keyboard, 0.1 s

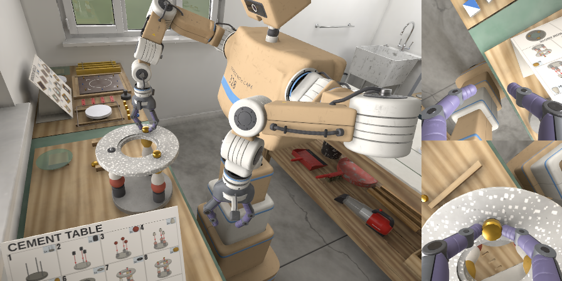R -213 570 845, 0 100 0, 97 0 -25, 23, tips 0 -20 145, 0 19 146. L 87 532 391, -1 100 0, -100 -1 2, 42, tips 0 29 146, 0 -29 146. Base. Camera 1634, 5 59 81, 100 -8 0

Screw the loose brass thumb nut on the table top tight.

R> e4 x15
